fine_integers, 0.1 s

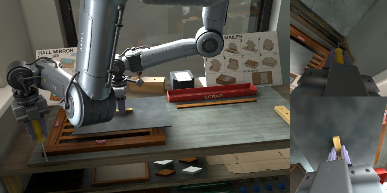R 372 -77 94, 0 0 -100, 65 -76 0, 18. L 402 290 187, 0 0 -100, 36 93 0, 27. Base. Camera -311 632 671, 54 -70 -47, -81 -59 -6
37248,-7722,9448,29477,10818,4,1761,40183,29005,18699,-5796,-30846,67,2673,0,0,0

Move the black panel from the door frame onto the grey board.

32690,-10599,9548,29483,10791,-7,46,40246,29036,18749,-5796,-30859,45,0,-1,-11,1
